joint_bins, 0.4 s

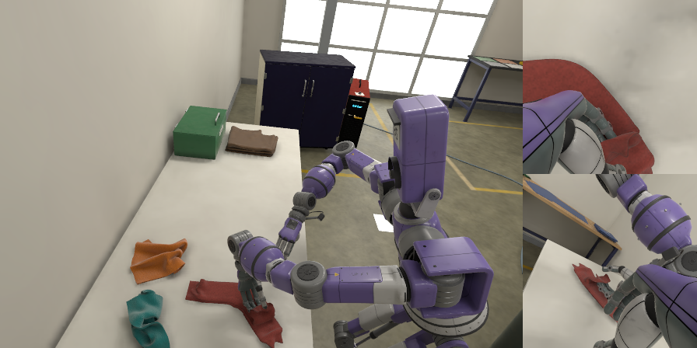R joints 96 74 -98 126 94 -16 -30, 401 -120 83, 15 31 -94, 40 85 34, 36, tips 15 21 124, 21 72 125, 4 72 125, -13 72 122. L joints 101 1 -94 51 78 -106 -5, 478 76 47, -51 76 -41, -22 34 91, 31, tips 15 -24 124, 21 -69 125, 4 -70 126, -12 -70 122. Torso joints 418. Base. Camera 531 742 991, -1 -84 -54, -99 -5 9

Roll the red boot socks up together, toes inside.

128 128 128 128 128 128 128 97 128 128 128 128 128 128 128 128 128 128 128 128 133 129 136 133 128 135 130 166 128 142 128 128 113 128 128 114 128 128 116 128 128 128 128 128
